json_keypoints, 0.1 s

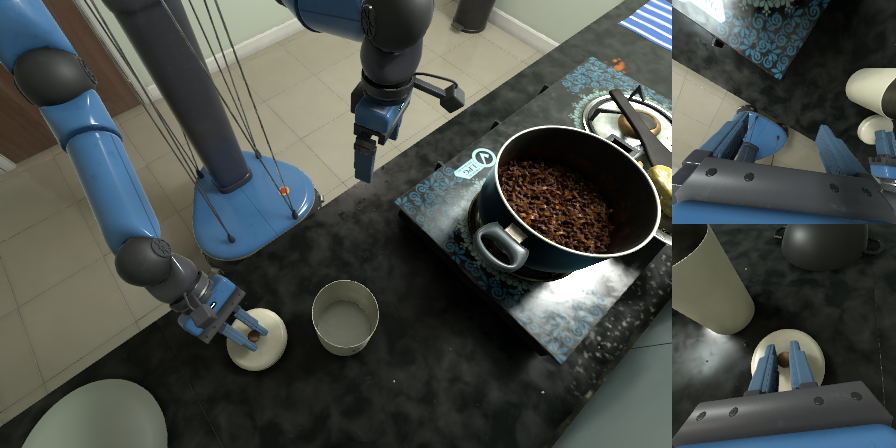R 702 -229 903, 66 23 -71, 34 -94 1, 19. L 626 109 1077, 3 -1 -100, 39 -92 2, 94. Camera 863 -165 1510, -36 28 -89, 62 78 -1
{"right": {"points": [622.5, -256.2, 988.2, 695.6, -210.1, 902.7, 708.9, -247.1, 903.1]}, "left": {"points": [622.0, 110.9, 1196.9, 647.9, 57.0, 1078.2, 603.2, 161.9, 1075.6]}}

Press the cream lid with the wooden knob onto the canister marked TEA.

{"right": {"points": [623.6, -255.7, 1024.0, 699.6, -217.8, 938.6, 706.5, -236.6, 938.8]}, "left": {"points": [621.6, 111.0, 1197.0, 647.6, 57.1, 1078.4, 602.9, 162.0, 1075.8]}}
